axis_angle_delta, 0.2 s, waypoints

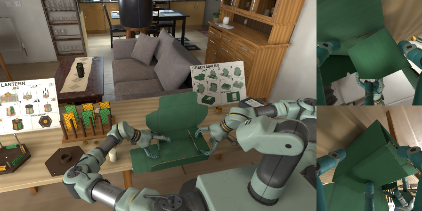R 463 -89 890, 33 38 -86, -38 89 24, 93, tips 0 -54 147, 54 29 145, -42 24 147. L 521 122 863, 5 -82 -57, 100 6 0, 110, tips 0 63 147, 54 -31 146, -55 -31 147. Base. Camera -199 310 1605, 81 -19 -56, -22 -98 1

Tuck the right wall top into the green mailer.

right position: 0.7 0.2 -0.9; rotation: -0.29 -0.82 -0.49 2.4; gripper: 7.7; thumb: 0.0 0.0 0.0; index: -1.0 -0.4 0.3; middle: -0.1 0.1 0.0
left position: 0.0 0.1 -1.2; rotation: -0.30 0.75 0.59 0.3; gripper: 12.7; thumb: 0.0 -0.1 0.0; index: 2.6 -0.7 -0.7; middle: 0.0 0.0 0.0
base: 0.0 0.0 0.0
